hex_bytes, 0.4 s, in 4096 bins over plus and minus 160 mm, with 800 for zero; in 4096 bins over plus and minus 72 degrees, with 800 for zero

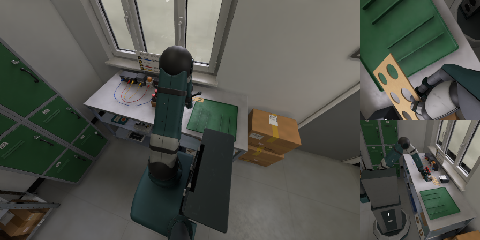R 78 666 677, 10 33 94, 7 94 -34, 0, tips 15 42 122, 23 52 124, 5 54 123. Base. Head -72 54. Camera 1606, 0 81 58, 100 0 0

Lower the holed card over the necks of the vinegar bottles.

800800800800800800FFF7EF80C803800800800800800800D8A800801800800
